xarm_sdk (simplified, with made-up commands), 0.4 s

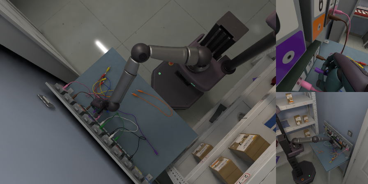R 712 -222 78, 42 16 -89, 8 -99 -14, 1, tips 19 35 106, 18 57 108, 7 45 63, -10 43 56, -22 42 51. Base. Camera 570 37 1497, -10 -11 -99, -74 68 0
arm.set_servo_cartesian([712.0, -222.2, 78.3, -171.1, -25.5, 0.6])
arm.set_gripper_position(9)
arm.move_thumb(19.3, 34.9, 105.6)
arm.move_index(18.4, 57.0, 108.1)
arm.move_middle(6.7, 44.8, 62.6)
arm.move_ring(-10.2, 42.9, 55.5)
arm.move_little(-22.0, 41.9, 50.7)
base.move(0.0, 0.0, 0.0)

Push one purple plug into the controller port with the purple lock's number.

arm.set_servo_cartesian([723.1, -221.2, 79.2, -171.2, -25.2, 1.1])
arm.set_gripper_position(2)
arm.move_thumb(20.1, 41.3, 102.6)
arm.move_index(19.6, 50.9, 104.5)
arm.move_middle(6.7, 44.1, 63.2)
arm.move_ring(-10.2, 42.8, 55.7)
arm.move_little(-21.6, 41.8, 51.0)
